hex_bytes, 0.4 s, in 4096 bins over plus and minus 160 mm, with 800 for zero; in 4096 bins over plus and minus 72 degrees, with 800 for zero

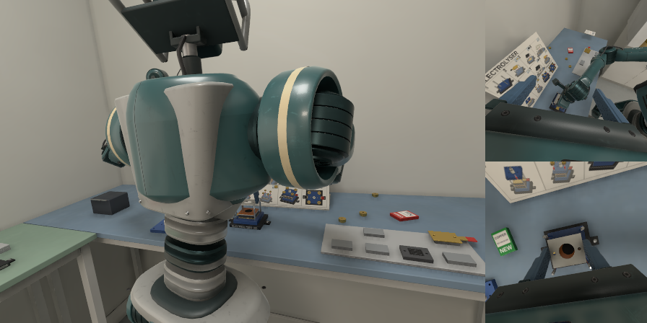R -8 329 886, 12 94 32, 94 0 -35, 63. L -100 -9 868, 83 56 0, -8 12 -99, 110. Base. Camera 419, -2 20 98, 100 8 0

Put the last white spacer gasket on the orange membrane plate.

7C180888A80080080078C800800800800800800000800800800
